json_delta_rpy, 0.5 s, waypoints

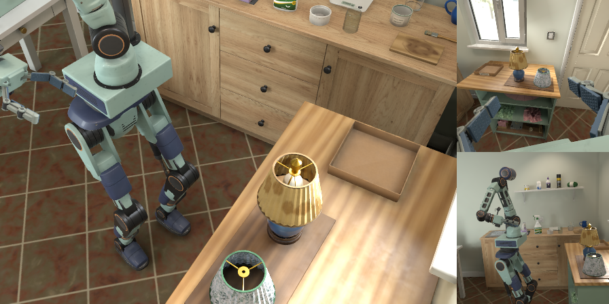R 189 -285 375, 91 27 -30, 36 -89 28, 138. Base. Camera 1040 -638 1174, -42 49 -76, 75 66 0

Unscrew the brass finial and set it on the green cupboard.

{"base": {"forward": 30.0, "left": 0.0, "turn_left": 0.0}}
